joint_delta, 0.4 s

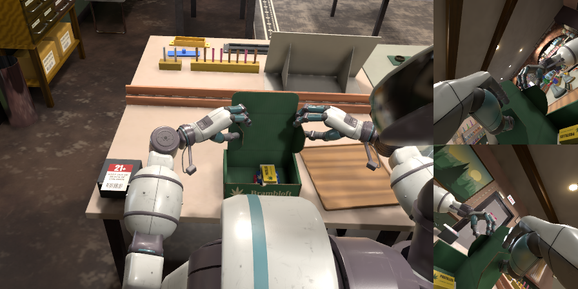R joints 48 24 -21 93 107 -47 -76, 769 -19 997, 41 72 -56, 9 57 81, 30, tips 22 34 153, 30 84 154, 6 84 154. L joints 38 23 0 98 101 -55 -74, 758 176 996, 54 -64 -55, -20 54 -82, 34, tips 22 -30 154, 30 -84 155, 6 -84 155. Torso joints 491. Base. Camera -138 244 1686, 76 0 -65, 2 -100 3

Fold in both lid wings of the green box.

R497518529486541480485499t500500500m500500501 L498514534483537476492497t501497499i500500500m500500500 B500500500
